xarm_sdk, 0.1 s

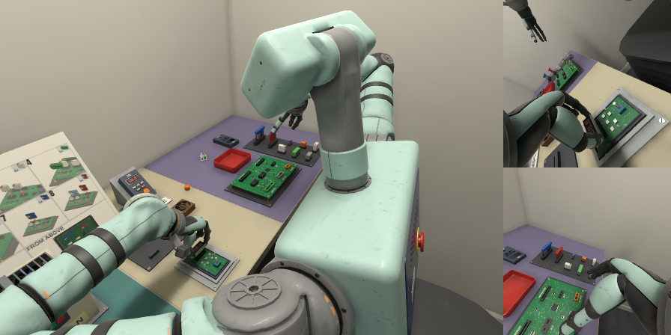R 363 -354 205, 46 3 -89, -20 -97 -13, 81, tips 13 -10 103, 18 89 104, 3 90 105. L 393 44 46, 0 -1 -100, 1 100 -1, 21, tips 13 -16 104, 13 -62 105, 5 -37 53. Base. Camera 48 362 564, 43 -72 -54, -86 -51 -2
right.set_servo_cartesian([363.0, -353.6, 205.1, -171.7, -26.0, -15.2])
right.set_gripper_position(850)
right.move_thumb(12.6, -10.3, 103.3)
right.move_index(17.8, 89.0, 104.3)
right.move_middle(3.4, 89.6, 105.3)
left.set_servo_cartesian([393.0, 43.5, 46.1, -179.5, 0.2, 179.4])
left.set_gripper_position(218)
left.move_thumb(13.3, -16.3, 104.5)
left.move_index(13.5, -61.7, 105.4)
left.move_middle(5.2, -37.4, 52.8)
base.move(0.0, 0.0, 0.0)

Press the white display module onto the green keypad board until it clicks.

right.set_servo_cartesian([362.9, -353.4, 205.1, -171.6, -26.0, -15.2])
left.set_servo_cartesian([393.8, 43.9, 43.8, -179.5, 0.2, 179.4])
left.set_gripper_position(62)
left.move_thumb(18.0, -56.0, 86.6)
left.move_index(18.9, -21.4, 85.3)
left.move_middle(5.2, -37.4, 52.7)
base.move(0.1, 0.0, 0.0)
